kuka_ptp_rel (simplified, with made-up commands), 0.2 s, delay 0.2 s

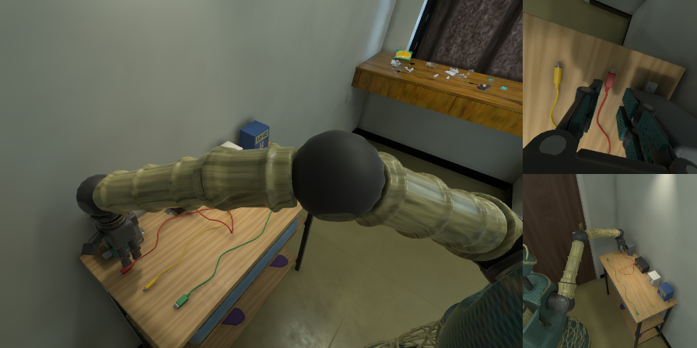R joints 123 -6 -31 70 32 -58 -73, 929 -403 867, 7 -7 -100, 68 -72 9, 33. Torso joints 484. Base. Camera 668 58 1511, -15 -74 -65, -99 16 5

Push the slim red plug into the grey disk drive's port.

PTP_REL {A1 -1.38, A2 0.18, A3 0.08, A4 -0.10, A5 1.17, A6 0.69, A7 -0.64}
GRIP(23.1)
SET_torso({t1 1.1})
